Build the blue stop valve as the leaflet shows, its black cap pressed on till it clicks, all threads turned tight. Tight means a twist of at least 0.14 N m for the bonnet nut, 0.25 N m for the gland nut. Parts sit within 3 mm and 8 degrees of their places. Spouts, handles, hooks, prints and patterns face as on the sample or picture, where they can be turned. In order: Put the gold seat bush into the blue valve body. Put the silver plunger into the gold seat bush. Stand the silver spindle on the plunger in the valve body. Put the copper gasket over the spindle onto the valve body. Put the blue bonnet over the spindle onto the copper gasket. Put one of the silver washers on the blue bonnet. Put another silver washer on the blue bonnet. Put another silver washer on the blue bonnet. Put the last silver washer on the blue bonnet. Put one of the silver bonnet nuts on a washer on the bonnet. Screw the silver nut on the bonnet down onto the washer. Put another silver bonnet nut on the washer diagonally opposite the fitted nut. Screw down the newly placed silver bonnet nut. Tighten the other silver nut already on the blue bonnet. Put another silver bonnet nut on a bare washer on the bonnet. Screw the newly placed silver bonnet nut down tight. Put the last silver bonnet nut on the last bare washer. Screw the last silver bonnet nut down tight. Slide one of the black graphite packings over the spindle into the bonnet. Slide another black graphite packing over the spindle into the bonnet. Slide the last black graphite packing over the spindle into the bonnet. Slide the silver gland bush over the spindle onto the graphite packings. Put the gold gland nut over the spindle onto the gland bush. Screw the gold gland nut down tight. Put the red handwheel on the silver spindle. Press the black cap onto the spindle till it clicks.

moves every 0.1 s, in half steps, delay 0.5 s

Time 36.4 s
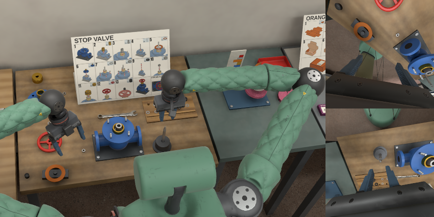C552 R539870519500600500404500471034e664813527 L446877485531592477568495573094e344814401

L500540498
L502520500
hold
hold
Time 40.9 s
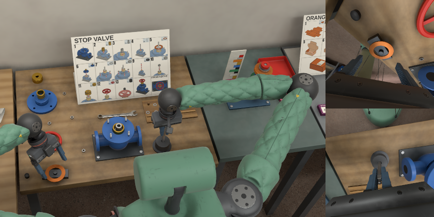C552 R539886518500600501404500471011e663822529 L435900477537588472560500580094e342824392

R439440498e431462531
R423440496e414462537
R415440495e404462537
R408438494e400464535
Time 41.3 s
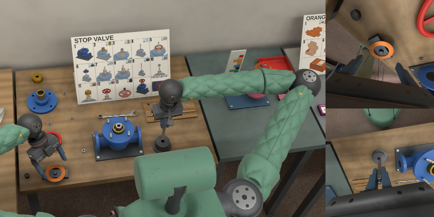C552 R536873518500600501404500471011e661814529 L435899477537588472560500580094e342824392

R408442494e399468531
R413450495e405472526
R417456497e408474522
R431468497e423482516
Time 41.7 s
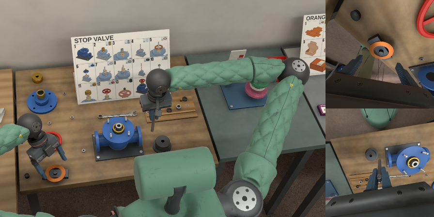C552 R519859517501600500404501471011e645805536 L435900477537588472560500580094e342824392

R445478495e437490512
R461496497
R475510497
R490520497
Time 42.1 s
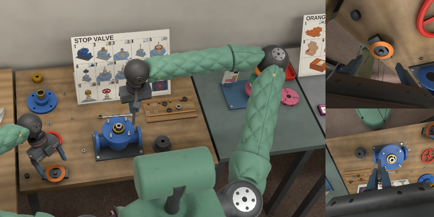C552 R503851517501600500404501471011e626797540 L435900477537588472560500580094e342824393

R500518498
R504510499
hold
hold
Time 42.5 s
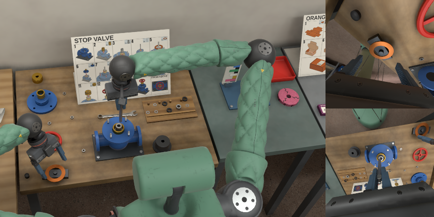C552 R493850516500600500404501471011e616796542 L435900477537588472560500580094e342824393

hold
hold
hold
hold
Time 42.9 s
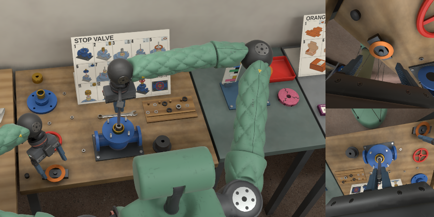C552 R493853516500600501404500471011e616798543 L435900477537588472560500580094e342824393

R502500500
R502502500
R504506501
R504506501
R504508501
R502508500
R502508498
R502508498
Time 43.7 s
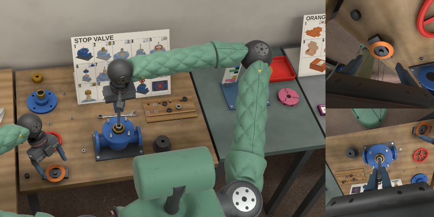C552 R492853516500600501404500471011e616798543 L435900477537588472560500580094e342824393

R502508498
R504508498
R504508498
R502508500
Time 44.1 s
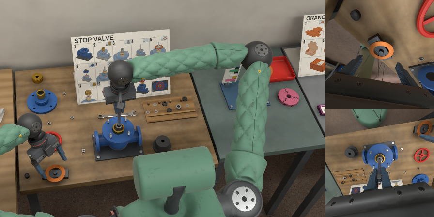C552 R493856517500600501404501471011e616800543 L435900477537588472560500580094e342824393

R502508500
R502506498
R504506498e496506502
R502508500e496506502
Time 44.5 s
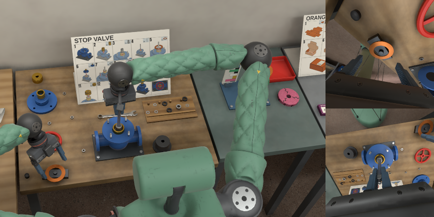C552 R493858517500600501404500471011e616801544 L435900477537588472560500580094e342824393

R502508500e499510504
R502508498e495512505
R502508498e495512505
R504508498e497514504
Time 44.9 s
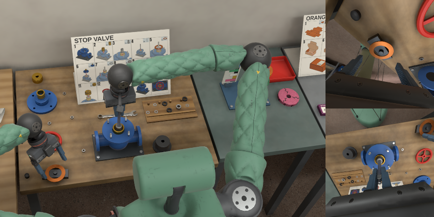C552 R493860517500600500404500471011e616802544 L435900477537588472560500580094e342824393

R504508499e494510503
R502508500
R502504498
R502500498
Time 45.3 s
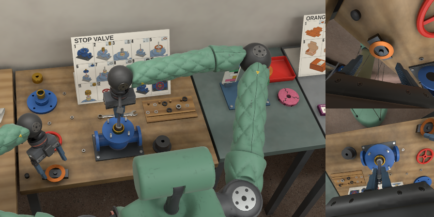C552 R493863517500600501404500471011e615803544 L435900477537588472560500580094e342824393

hold
hold
R502498498500500502519 L504508498
R502496498 L504520498
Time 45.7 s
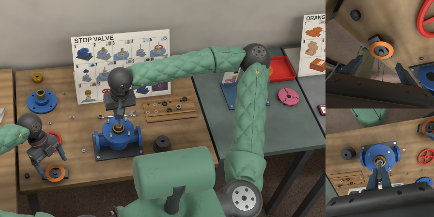C552 R493865517500600500404500471011e615803544 L435900477537588472560500580094e342824393

R504480499500500500500 L504530498
R504462499 L504534499
R502444498 L504530498
R502434498 L502520498
R502442498 L502508498
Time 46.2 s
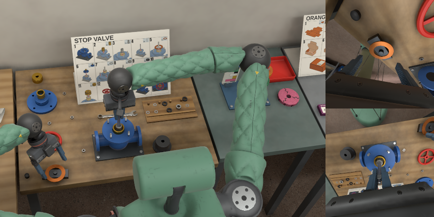C552 R493865517500600501404500471026e616804544 L435901477538588472560500580094e342825393

R504460498
R504480498e496492499
Le501496510
hold
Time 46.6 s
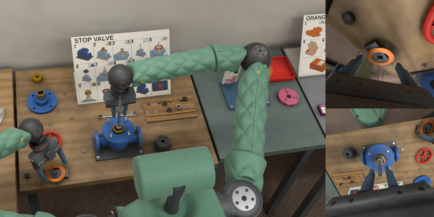C552 R493857517500600501404500471030e616799543 L435908477538588472560500580094e342827394

hold
hold
L502496500500500500477
hold
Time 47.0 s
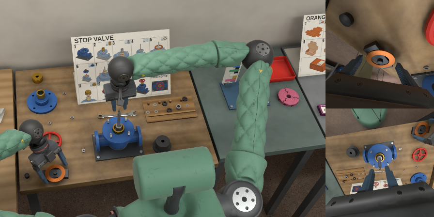C552 R493850517500600500404500471030e616796542 L435909477537588472560500580094e342827395

hold
hold
hold
L502498498500500500492
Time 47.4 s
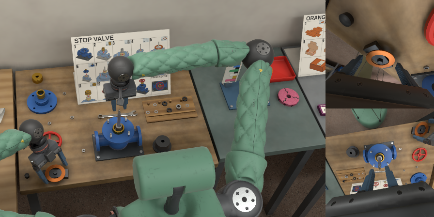C552 R493850517500600500404500471030e616796542 L435909477538588472560500580094e342826395

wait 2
R507490505500500500493 L502478498
R512486513 L504458499
R521490525 L506432501
R531500534 L513418504e503474510
R538514547 L524406513500502500500e505466524
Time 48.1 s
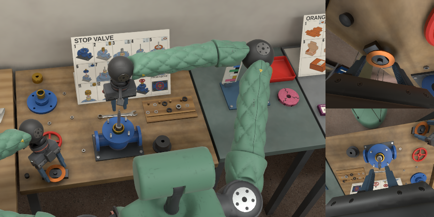C552 R493850517500600500404500471030e616796542 L435909477538588471560500580076e342826395

R546522559 L535400522500506500500e510458543
R551534568 L548402528500512502500e517454568
R556540575 L561402536502518502500e524452590
R559546579 L574406545500522502500e532446611
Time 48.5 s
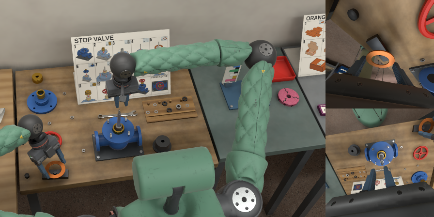C552 R496849522500600500404500471023e621797542 L436897477538588472560500580076e342823393

R561552579 L585412552500522500500e544442623
R556560573 L592418555500524500500e553442628
R553570570 L596418558502524500500e563444631
R546582559 L598418560500524500500e571446630
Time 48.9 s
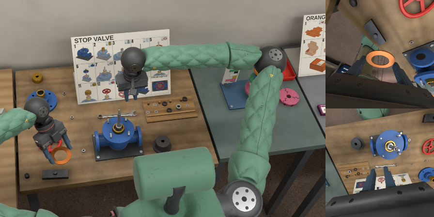C552 R507857538500600500404500471023e632804540 L447875485534589469568500573076e345814404

R536588546 L594420556500522500500e574452618
R526592533 L592424555500522498500e577456611
R517592522 L583436550500520498500e575466599
R509584511 L572454543500518498500e570478586
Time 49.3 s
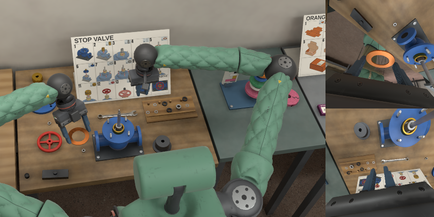C552 R517869552500600500404500471023e643812538 L463860495528589465578500563076e355801429

R504576503 L561468536500516498500e562490575
R502558500 L548488528500514498500e551504564
R500542498 L535508522500512500500e539512553
R498518498 L520532512e525522539
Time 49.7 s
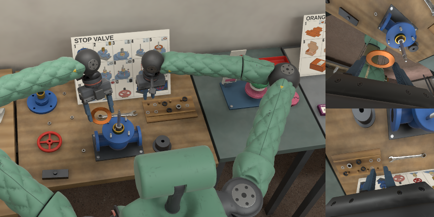C552 R523888560500600500404500471023e647821538 L481845507523589460587500549076e370790451

L511550505500502500500e512532529
L502564500e503540522
L500574498e501542520
L500578498e501544520
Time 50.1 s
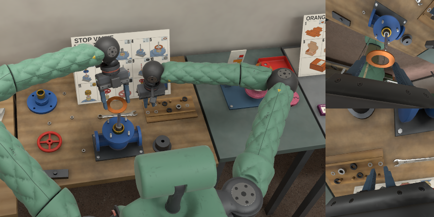C552 R524902561500600500404500471023e647828538 L492843514519588457592500540076e380788463

L500578498e501546520
L500574498e500544518
L498572496e502546518
L498558496e504538516
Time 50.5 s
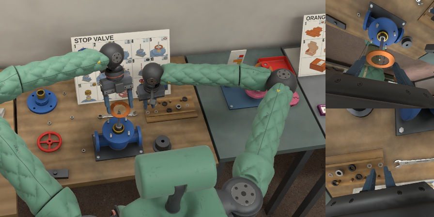C552 R524903561500600500404500471023e646828538 L494858515518588457592500539076e381794466

L500542498e504530514
L500522498e503518510
hold
hold
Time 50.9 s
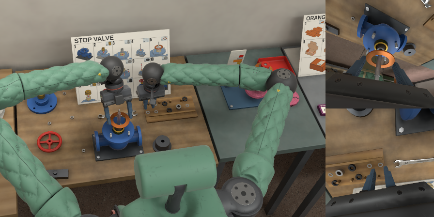C552 R524903561500600500404500471023e647828538 L494872515518588457592500539076e381802469

hold
hold
hold
R496496499 L498496496
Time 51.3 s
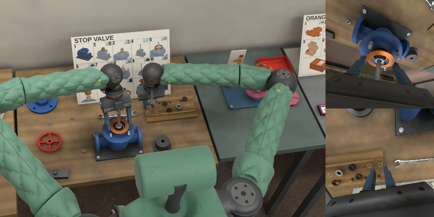C552 R524903561500600500404500471023e647828538 L494878515518588457592500539076e381804470

R496496497
L498498496
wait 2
L498496498
hold
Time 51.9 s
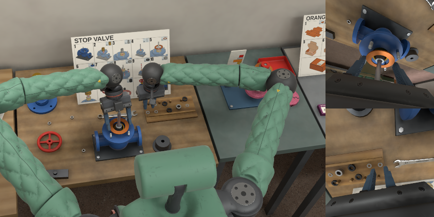C552 R523903560500600500404500471023e646828538 L494878515518588457592500539076e380804470

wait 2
L500500498
L498504500
L498506500
L498508498
L498508498
L498508498
L500508498
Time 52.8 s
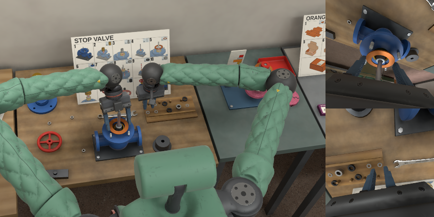C552 R523903560500600500404500471023e646828538 L493879515518588457592500539076e380805470

L500510498
L500510498
L498508498
L498506496
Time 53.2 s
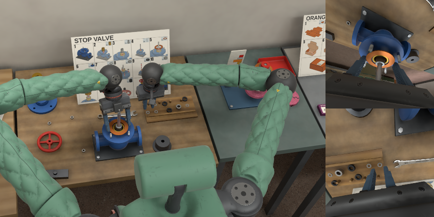C552 R523903560500600500404500471023e646828538 L493881515518588457592500539076e380806470

hold
hold
L498498498
hold
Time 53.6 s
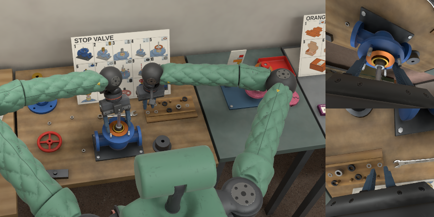C552 R523903560500600500404500471023e646828538 L493884515518588457592500539076e380808471

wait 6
L500498498500500500514
hold
hold
hold
